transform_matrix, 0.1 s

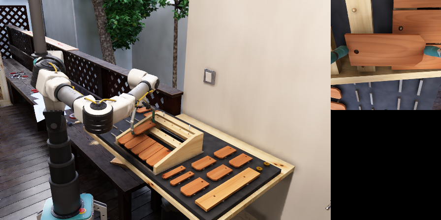R 437 -112 133, 6 32 -95, -100 1 -6, 147, tips 0 -77 200, 67 39 199, -75 43 199. Base. Camera 294 -1411 764, 20 90 -39, 98 -20 3
matrix: 0.012 -0.998 0.057 0.437 -0.947 0.007 0.322 -0.112 -0.322 -0.058 -0.945 0.133; gripper: 0.147; thumb: 0.000 -0.077 0.200; index: 0.067 0.039 0.199; middle: -0.075 0.043 0.199
base: 0.000 0.000 0.000

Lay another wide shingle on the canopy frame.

matrix: 0.016 -0.998 0.068 0.439 -0.942 0.008 0.334 -0.111 -0.334 -0.069 -0.940 0.125; gripper: 0.132; thumb: 0.000 -0.070 0.201; index: 0.059 0.029 0.201; middle: -0.075 0.044 0.200
